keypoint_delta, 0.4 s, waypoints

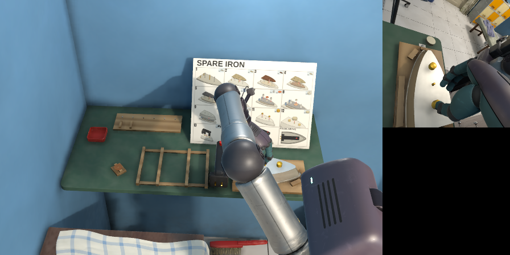R 210 1069 1037, 1 100 0, 82 -1 -57, 27, tips 15 25 125, 23 67 126, 6 68 125, -10 40 66, -21 39 59. Base. Camera 2014, 0 67 74, 100 0 0

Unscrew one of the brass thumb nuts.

R487499504504499500491499498t500501500m500500500r500500500l500500500
